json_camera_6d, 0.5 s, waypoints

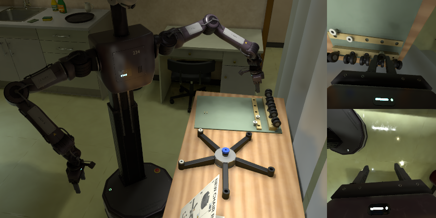R -410 372 1455, 4 82 58, -6 58 -81, 75. L 590 -123 1843, 27 80 53, 10 -58 81, 23. Base. Camera 1127, -4 -82 -58
{"right": {"position": [-0.410, 0.372, 1.455], "rotation": [0.998, 0.004, -0.068, -0.057, 0.577, -0.815], "gripper": 0.075}, "left": {"position": [0.590, -0.123, 1.843], "rotation": [-0.958, 0.160, 0.237, 0.105, -0.575, 0.811], "gripper": 0.023}, "base": [0.000, 0.000, 0.000]}

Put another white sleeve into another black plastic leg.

{"right": {"position": [-0.410, 0.372, 1.455], "rotation": [0.998, 0.004, -0.068, -0.057, 0.577, -0.815], "gripper": 0.075}, "left": {"position": [0.590, -0.134, 1.833], "rotation": [-0.959, 0.158, 0.236, 0.105, -0.575, 0.811], "gripper": 0.000}, "base": [0.000, 0.000, 0.000]}
